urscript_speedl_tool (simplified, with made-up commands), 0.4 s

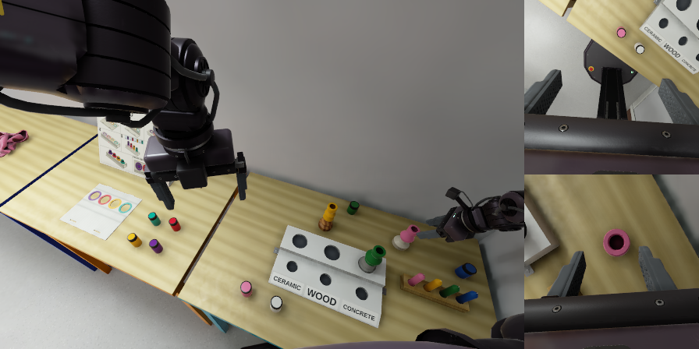R 531 674 360, -27 91 31, 75 0 66, 60. L -96 316 230, 0 100 0, 99 0 16, 110. Base. Camera 1652, 0 75 66, 100 0 0

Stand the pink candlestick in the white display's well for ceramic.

right: speedl(in_tool([-0.003, 0.011, 0.016, 0.00, 0.00, 0.00]), a=5)
right: rq_move(117)
left: speedl(in_tool([0.000, -0.001, 0.000, 0.00, 0.00, 0.00]), a=5)
left: rq_move(0)
set_base([0.000, 0.000, 0.000])
